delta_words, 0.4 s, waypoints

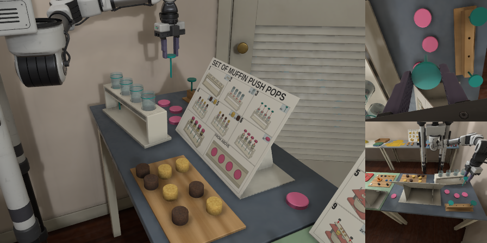R -48 305 1195, 1 100 1, 82 -1 57, 40. Base. Camera 550, 0 45 89, 100 0 0

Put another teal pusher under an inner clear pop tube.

R left 125 up 43 near 72 tipaway 0 close 6 B500500500
